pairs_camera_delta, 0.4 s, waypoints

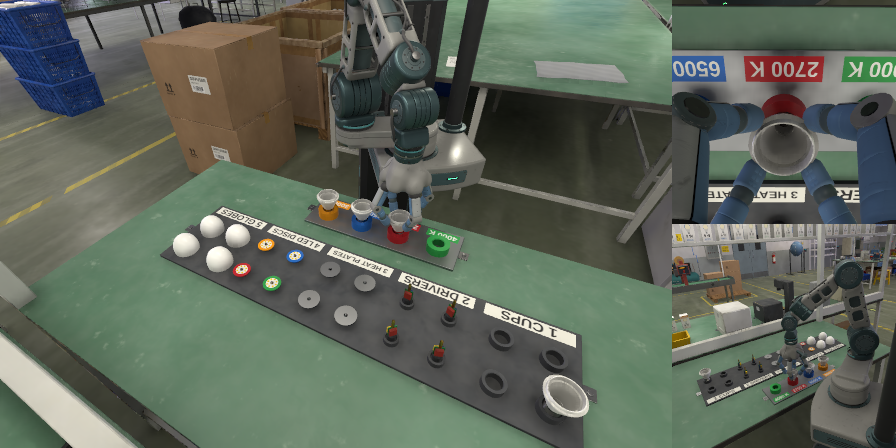R 155 -19 787, 3 75 66, 29 62 -73, 51, tips 0 -35 157, 34 0 157, 0 35 157, -36 0 157. Base. Camera 575, -3 -75 -66

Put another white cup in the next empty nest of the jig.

position x=+0 y=+0 z=-1 grip=+16 thumb thumb_x=+0 thumb_y=-10 thumb_z=+0 index index_x=+11 index_y=+0 index_z=+0 middle middle_x=+0 middle_y=+11 middle_z=+0 ring ring_x=-10 ring_y=+0 ring_z=+0 | base forward=+0 left=+0 turn_left=+0.0
